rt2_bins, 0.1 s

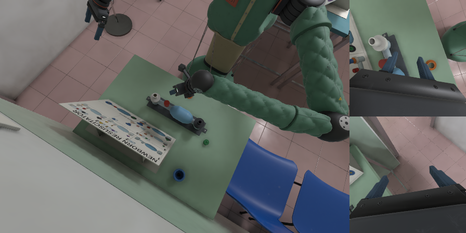R 660 -524 978, 56 -27 -79, -43 -90 0, 110. L 655 -19 901, 3 -45 -89, -85 46 -26, 52. Base. Camera 981 138 1630, -28 -12 -95, -57 82 6

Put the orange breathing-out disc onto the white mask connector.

0 128 128 128 128 128 128 0 125 131 127 124 131 142 133 128 128 128
